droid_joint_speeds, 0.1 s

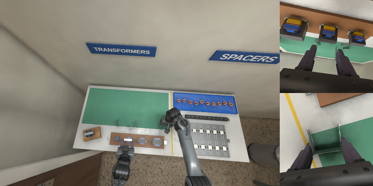R joints -9 0 -1 86 -29 -87 39, 318 -194 816, -17 3 -98, 17 99 0, 67. L joints -22 25 -71 109 65 -33 7, 198 77 901, 64 -5 -77, 7 100 0, 50. Torso joints 627. Base. Head 0 69. Camera 216 0 1734, 36 0 -93, 0 -100 0

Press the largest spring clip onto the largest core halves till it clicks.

[-0.09, -0.07, 0.05, 0.26, -0.03, -0.15, -0.01, 0.39, 0.01, -0.01, 0.02, -0.06, -0.06, -0.03, 0.07, 0.57, 0.000, 0.000, 0.000, 0.00, 0.00, 0.00]
